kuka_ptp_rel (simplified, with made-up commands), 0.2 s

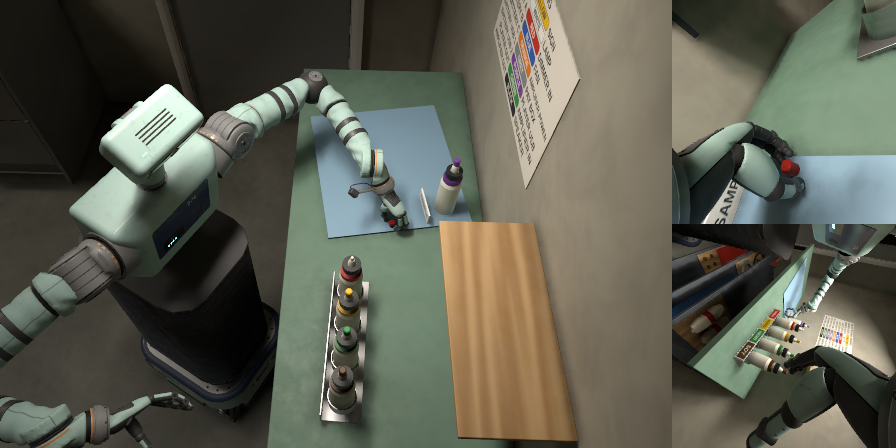R joints -31 78 53 122 147 -59 -95, 406 -377 247, 84 9 -53, -10 99 0, 81, tips 13 -10 103, 18 89 104, 3 90 105. L joints 16 84 -19 112 76 -54 44, 478 397 21, 0 0 -100, -99 14 0, 27, tips 13 -19 104, 20 -59 105, 5 -59 105. Torso joints 204. Base. Camera 792 -420 1306, -29 47 -83, 85 53 0

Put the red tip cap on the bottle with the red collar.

L: GRIP(19.2)
L: SET_thumb({thumb_x -0.9, thumb_y -1.3, thumb_z 0.0})
L: SET_index({index_x 0.0, index_y 1.9, index_z 0.0})
L: SET_middle({middle_x 0.0, middle_y 2.4, middle_z 0.0})
